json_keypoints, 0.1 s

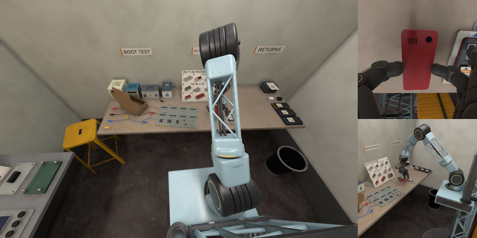R 677 -189 862, -3 -6 -100, -4 -100 6, 47, tips 0 -36 159, 30 97 176, 0 34 162, -30 95 177. Camera 15 196 1639, 61 -6 -79, -9 -100 0
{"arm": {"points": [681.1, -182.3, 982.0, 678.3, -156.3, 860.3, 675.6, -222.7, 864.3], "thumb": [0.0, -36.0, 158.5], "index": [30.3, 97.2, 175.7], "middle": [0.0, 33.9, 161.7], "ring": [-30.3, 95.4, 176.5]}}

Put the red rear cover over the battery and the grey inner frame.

{"arm": {"points": [670.7, -238.4, 976.7, 666.6, -221.4, 855.2, 664.3, -273.2, 859.1], "thumb": [0.0, -32.9, 157.5], "index": [30.3, 97.2, 175.8], "middle": [0.0, 27.3, 159.7], "ring": [-30.3, 95.6, 176.1]}}
